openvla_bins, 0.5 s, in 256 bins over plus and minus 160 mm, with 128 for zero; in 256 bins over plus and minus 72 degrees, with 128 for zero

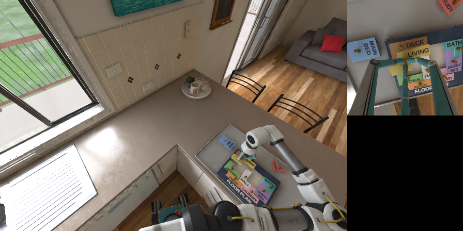R 461 283 885, 15 61 78, 2 79 -62, 7, tips 0 -11 198, 9 5 199, -8 5 199. Base. Camera 960, -1 -60 -80

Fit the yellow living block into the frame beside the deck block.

129 134 131 128 129 129 6 128 128 128 128 128 128 128 128 128 128 128 128
